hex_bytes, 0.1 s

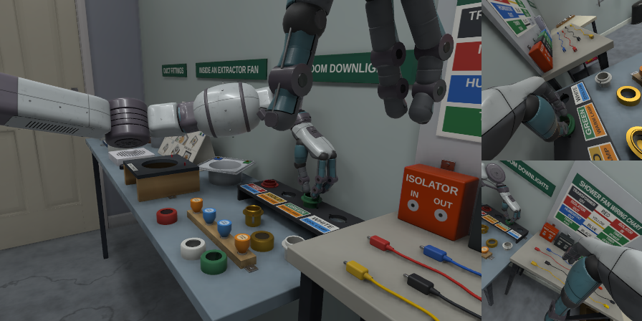R 92 23 275, 0 100 0, 86 0 50, 119, tips 21 -14 152, 30 130 154, 6 130 155. L 186 285 802, -1 100 -2, -66 1 75, 10, tips 19 -39 153, 31 -72 156, 6 -65 153. Base. Camera 379, 0 25 97, 100 -1 0

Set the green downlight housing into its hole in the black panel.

800800800800800800000800800800800800800800800800801801840800800800FFF800800800800800800800800800800800800
